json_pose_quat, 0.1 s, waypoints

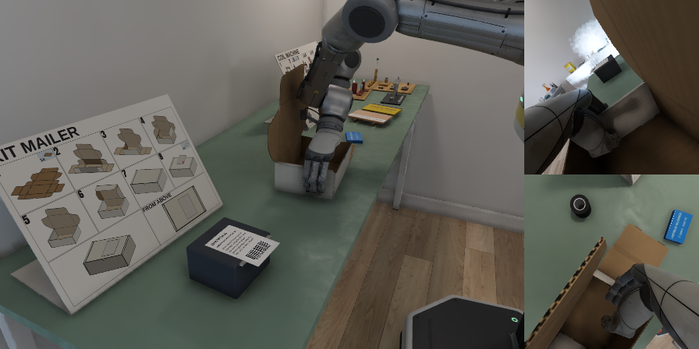R 605 -89 878, 13 83 -54, -2 -54 -84, 27, tips 15 29 134, 25 72 135, 7 72 135, -11 73 131. L 576 107 811, 1 12 -99, -4 -99 -12, 7, tips 17 -41 133, 25 -63 135, 7 -64 135, -11 -64 131. Base. Camera 405 978 1282, 30 -84 -45, -94 -33 0
{"right": {"position": [0.605, -0.089, 0.878], "rotation": [0.477, -0.877, 0.041, -0.050], "gripper": 0.027, "thumb": [0.015, 0.029, 0.134], "index": [0.025, 0.072, 0.135], "middle": [0.007, 0.072, 0.135], "ring": [-0.011, 0.073, 0.131]}, "left": {"position": [0.576, 0.107, 0.811], "rotation": [0.062, -0.998, 0.022, -0.001], "gripper": 0.007, "thumb": [0.017, -0.041, 0.133], "index": [0.025, -0.063, 0.135], "middle": [0.007, -0.064, 0.135], "ring": [-0.011, -0.064, 0.131]}, "base": [0.000, 0.000, 0.000]}

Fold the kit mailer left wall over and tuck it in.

{"right": {"position": [0.603, -0.092, 0.863], "rotation": [0.479, -0.876, 0.037, -0.044], "gripper": 0.040, "index": [0.030, 0.097, 0.136], "middle": [0.006, 0.073, 0.136], "ring": [-0.015, 0.095, 0.133]}, "left": {"position": [0.577, 0.105, 0.812], "rotation": [0.037, -0.999, 0.023, -0.001], "thumb": [0.017, -0.041, 0.134], "index": [0.026, -0.064, 0.135], "middle": [0.007, -0.064, 0.134], "ring": [-0.011, -0.065, 0.131]}, "base": [0.000, -0.001, 0.000]}
